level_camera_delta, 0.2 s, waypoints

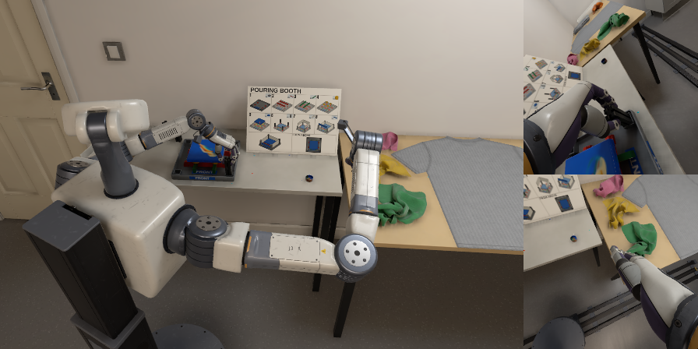R 240 792 898, -54 84 2, 68 42 60, 29, tips 55 104 74, 26 141 100, 4 153 102, -18 145 98, -40 123 85. L -146 951 1210, 5 100 -1, -100 5 2, 19, tips 16 -29 124, 24 -63 125, 7 -63 125, -10 -43 56, -22 -41 51. Base. Camera 1846, 0 65 76, 100 1 0

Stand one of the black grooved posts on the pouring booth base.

R500500500500500500499i501502497m500499501r500500500 L500504500500500500485t502484495i498508498m499508497r500501500l500500500 B500500500
